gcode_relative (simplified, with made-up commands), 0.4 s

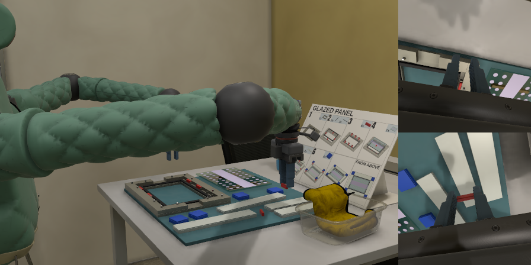R 876 -82 88, 1 0 -100, 0 -100 0, 29. L 644 352 93, 0 0 -100, 99 13 0, 18. Camera 233 -1225 476, 31 94 -18, 95 -32 -3

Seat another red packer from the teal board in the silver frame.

T1 G91 G1 X-90.3 Y36.4 Z0.4 A-0.1 B0.0 C1.6 S23.2
T2 G91 G1 X0.0 Y-0.1 Z0.0
